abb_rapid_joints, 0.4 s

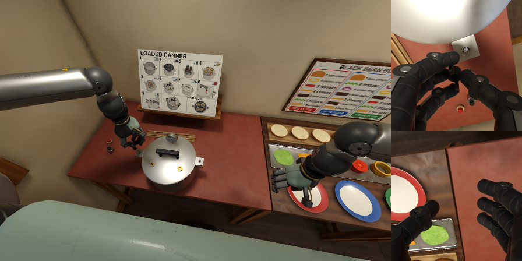R joints 108 64 -128 135 -69 -10 70, 355 -296 1008, 1 1 -100, 6 100 1, 45, tips 0 -30 145, 23 32 147, 0 32 147, -23 33 147. L joints 98 64 -110 118 -76 -3 117, 443 332 1026, 2 -1 -100, -91 42 -2, 11, tips 0 13 144, 23 -6 145, 0 -16 146, -23 -3 146. Torso joints 872. Base. Camera 128 11 1590, 59 10 -80, 16 -99 0
T_ROB_R: MoveAbsJ [108.0,64.1,-127.5,135.0,-68.7,-9.7,69.9], vmax, fine, tool0;
T_ROB_R: g_MoveTo 45.2;
T_ROB_R: Set_thumb [0.0,-30.5,145.3];
T_ROB_R: Set_index [23.0,32.5,146.9];
T_ROB_R: Set_middle [0.0,32.5,147.0];
T_ROB_R: Set_ring [-23.0,32.5,146.7];
T_ROB_L: MoveAbsJ [98.0,64.3,-109.7,117.6,-76.4,-3.4,117.4], vmax, fine, tool0;
T_ROB_L: g_MoveTo 11.0;
T_ROB_L: Set_thumb [0.0,12.5,144.0];
T_ROB_L: Set_index [23.0,-6.0,145.5];
T_ROB_L: Set_middle [0.0,-16.1,146.3];
T_ROB_L: Set_ring [-23.0,-3.1,145.8];
Set_torso [871.6];
Set_base [0.0,0.0,0.0];

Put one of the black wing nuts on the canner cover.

T_ROB_R: g_MoveTo 45.3;
T_ROB_R: Set_thumb [0.0,-30.5,145.2];
T_ROB_R: Set_index [23.0,32.7,147.1];
T_ROB_R: Set_middle [0.0,32.2,146.2];
T_ROB_R: Set_ring [-23.0,33.2,147.0];
T_ROB_L: MoveAbsJ [97.5,64.7,-109.7,118.1,-76.0,-3.9,117.4], vmax, fine, tool0;
T_ROB_L: g_MoveTo 0.0;
T_ROB_L: Set_thumb [0.0,3.7,140.3];
T_ROB_L: Set_index [23.0,-3.0,145.5];
T_ROB_L: Set_middle [0.0,-7.4,143.4];
T_ROB_L: Set_ring [-23.0,0.6,144.0];
Set_base [0.0,-0.1,0.0];
